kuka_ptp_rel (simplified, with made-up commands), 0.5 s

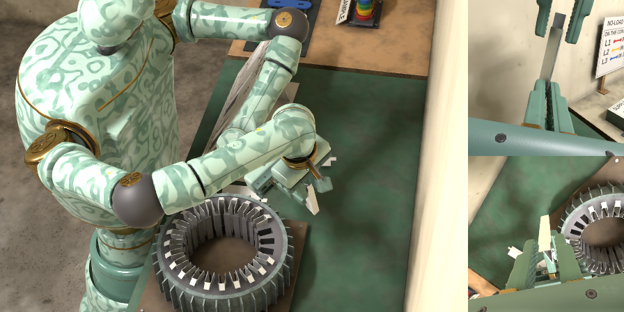R joints 121 28 -101 81 -92 96 -130, 538 -101 346, 6 25 -97, -45 -86 -25, 23. L joints 105 9 -121 116 19 -95 134, 520 -75 282, 89 -45 -3, -45 -86 -26, 5. Torso joints 341. Base. Camera 824 -1023 1448, -30 63 -72, 93 37 -6

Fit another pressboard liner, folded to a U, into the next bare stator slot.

R: PTP_REL {A1 -0.03, A2 0.11, A3 0.04, A4 0.26, A5 -0.13, A6 -0.28, A7 0.22}
R: GRIP(16.9)
L: GRIP(4.4)
